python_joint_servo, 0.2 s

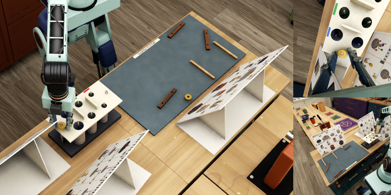R joints 44 45 9 69 -7 66 -170, 501 -388 143, 0 0 -100, 72 70 0, 36. Torso joints 406. Base. Camera 1296 -801 1539, -41 42 -81, 62 78 9
arm.servo_j([0.776, 0.783, 0.155, 1.210, -0.122, 1.158, -2.960])
arm.gripper.move(0.036)
torso.move(0.406)
base.move(0.000, 0.000, 0.000)

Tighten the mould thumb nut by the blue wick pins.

arm.servo_j([0.783, 0.784, 0.159, 1.209, -0.116, 1.158, -2.968])
arm.gripper.move(0.020)
